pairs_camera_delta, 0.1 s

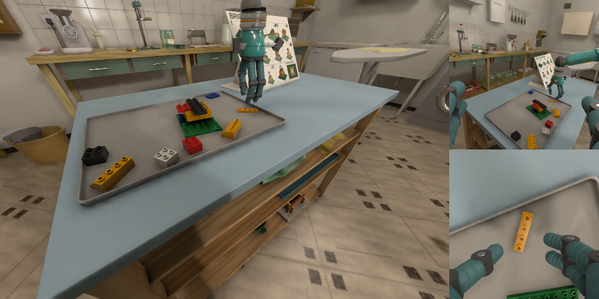R 67 -164 439, 2 78 62, 27 59 -76, 46, tips 0 -32 146, 12 30 146, -12 32 147. L -319 -108 -111, 29 -53 79, 96 14 -25, 126, tips 0 75 145, 12 -74 147, -12 -74 147. Base. Head -46 38. Camera 982, 0 -79 -61

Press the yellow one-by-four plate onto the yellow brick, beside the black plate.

R: position x=+0 y=+0 z=-1 rotation rx=+0.0 ry=-8.7 rz=-6.8 grip=+6 thumb thumb_x=+0 thumb_y=-2 thumb_z=-1 index index_x=+0 index_y=+5 index_z=+0 middle middle_x=+0 middle_y=+2 middle_z=+0 | L: position x=+0 y=+0 z=+0
